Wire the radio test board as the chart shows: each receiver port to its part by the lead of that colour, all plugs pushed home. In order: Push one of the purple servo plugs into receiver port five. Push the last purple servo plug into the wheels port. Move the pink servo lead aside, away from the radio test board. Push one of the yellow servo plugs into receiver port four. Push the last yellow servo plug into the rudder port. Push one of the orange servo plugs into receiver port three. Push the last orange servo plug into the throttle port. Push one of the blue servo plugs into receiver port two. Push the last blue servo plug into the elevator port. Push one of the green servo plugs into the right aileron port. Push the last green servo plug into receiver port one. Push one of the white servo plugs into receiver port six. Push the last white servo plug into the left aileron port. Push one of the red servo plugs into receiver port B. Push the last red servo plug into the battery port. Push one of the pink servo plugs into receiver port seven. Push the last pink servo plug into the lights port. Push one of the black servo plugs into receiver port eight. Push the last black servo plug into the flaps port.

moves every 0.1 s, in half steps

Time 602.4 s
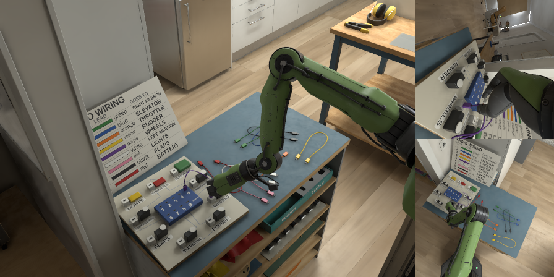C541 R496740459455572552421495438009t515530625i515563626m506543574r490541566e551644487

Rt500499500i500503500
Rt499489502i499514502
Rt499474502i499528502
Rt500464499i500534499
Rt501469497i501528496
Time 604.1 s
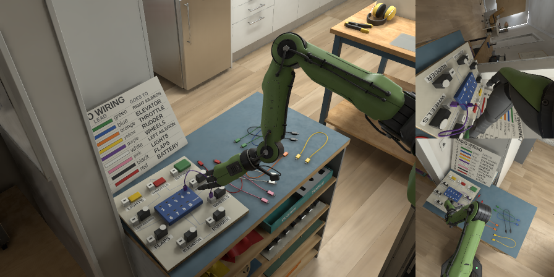C541 R497728459454572552422494438071t515488623i515604624m506543574r490541566e553633489

R500476498e491466485
hold
R500500500
hold
hold
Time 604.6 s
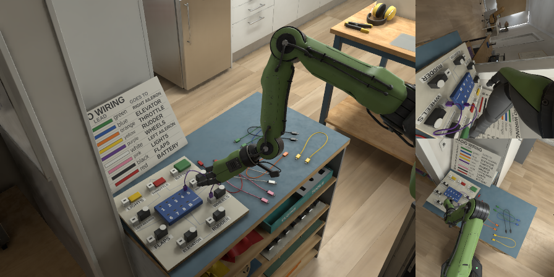C541 R496725458454572552421495438071t515488623i515604624m506543574r490541566e551628487

hold
R524510508504502497500t500508501i500492501
R549522519509502494500t500511501i500488501
R570532525512498489500t500514500i500489500
R574536522513492483500t500512496i500494498
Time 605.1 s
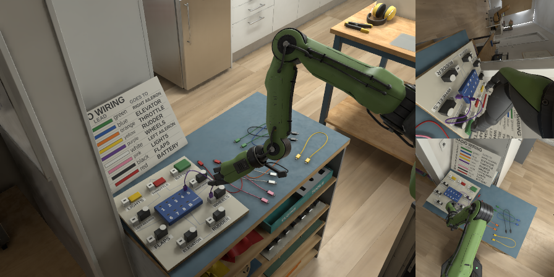C541 R503728461457571555421500439057t515497624i515593627m506543574r490541566e554633492

R555542510500486480500t500512490i500492489
R530546496486484478500t500512484i500488482
R510546488478484480500t501510486i501490484
R499544484476484480500t501512492i501491492
R493538483475482478500t501511497i501490498
